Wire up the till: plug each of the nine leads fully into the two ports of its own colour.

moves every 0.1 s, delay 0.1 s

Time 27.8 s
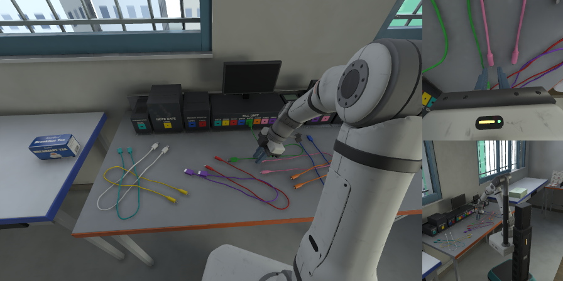C546 R544651364466594497512501401021e552530300 E517546

R516508503
R516501503
R513501502
R508501502
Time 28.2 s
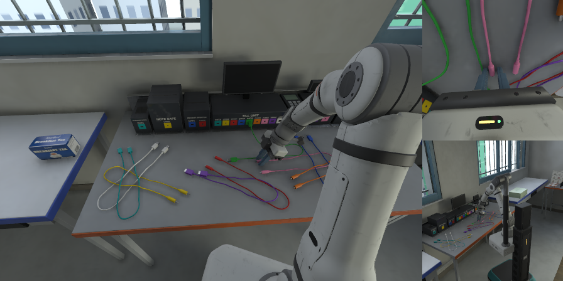C546 R549651365465594497512501401021e555532302 E517546

R505501501500499499500
hold
hold
R501502501
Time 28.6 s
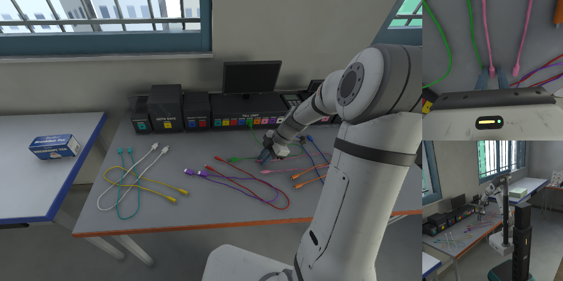C546 R550651365466594497513501401021e556532302 E517546

R501503501500500500479
hold
hold
hold
hold
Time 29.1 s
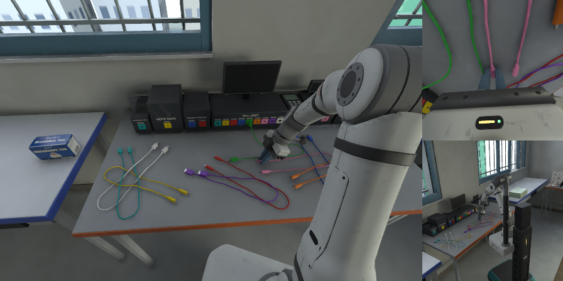C546 R550651365466594496513501401010e556532303 E517546

hold
R500496501
R500487502500501499500
R501472505500504500500
R503463509500508500500
R505469514500519500500
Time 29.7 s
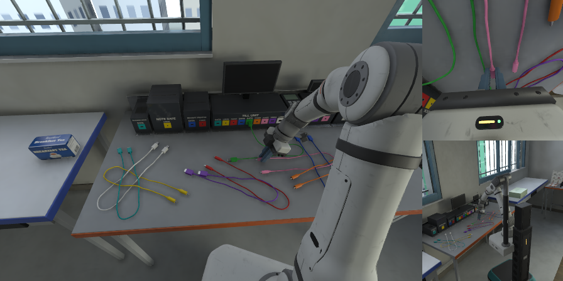C546 R551644366466594498509501400010e555529298 E517546

R505482517500529500500
R507491520500534500500
R509494522500535500500
R510496524501535500500
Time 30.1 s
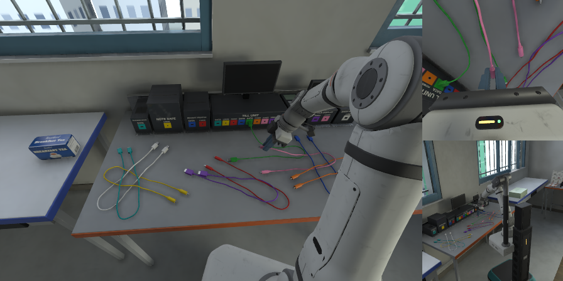C546 R553637374468594511469500405010e554528294 E517546

R510497524501535500500
R510498525500535500500
R511499526500535500500
R512501526500535500500
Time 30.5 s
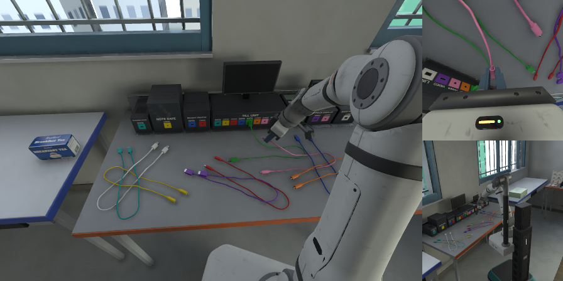C546 R557636384477594525427500432010e554528296 E517546

R512502526501535500500
R511503524501534500500
R509504522500532500500
R507506520500524500500
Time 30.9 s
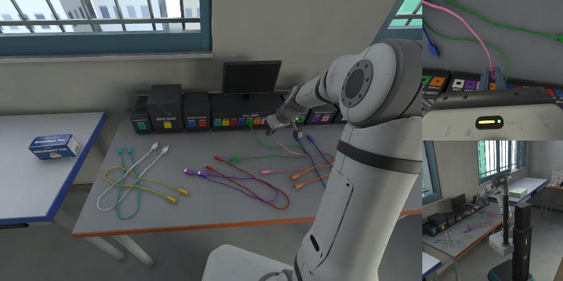C546 R563637395493594534402500479010e553530300 E517546

R505508520500516500500
R504510518500508500500
R502510516
R500508512
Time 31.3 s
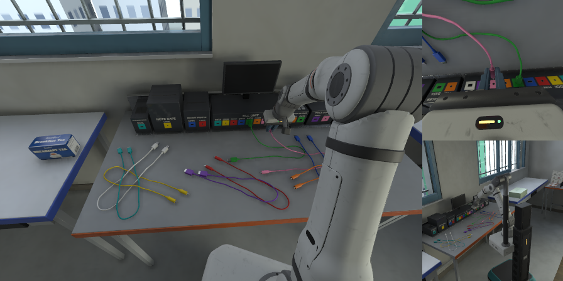C546 R564640402498594534400500494010e553535307 E517546

R499506508
hold
R500501501
hold
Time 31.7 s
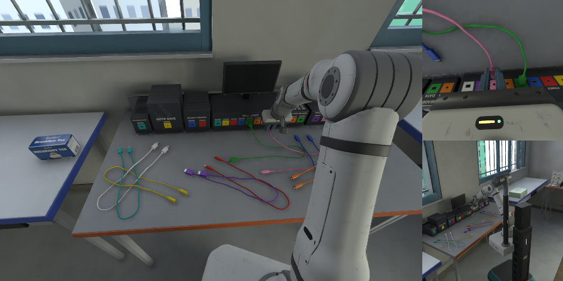C546 R564642405498594535400500494010e553536309 E517546

hold
R500500504501501500500
R500500508
R500500511501500501500
R499500511502500501500
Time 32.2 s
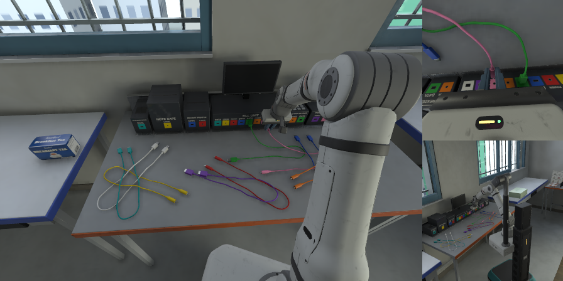C546 R564642407498593535400500495010e554537310 E517546

R499500510
R499500508
R500499507
R500499506
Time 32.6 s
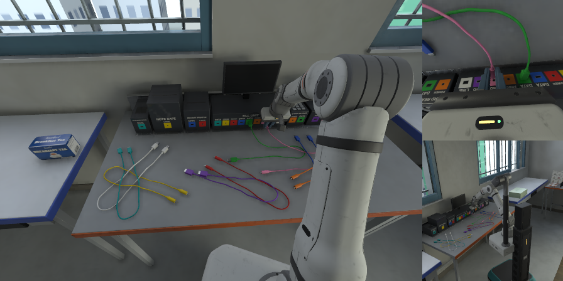C546 R564642411497593537400499495011e554539312 E517546

R499500506
R499500506
R500500508
R500500508
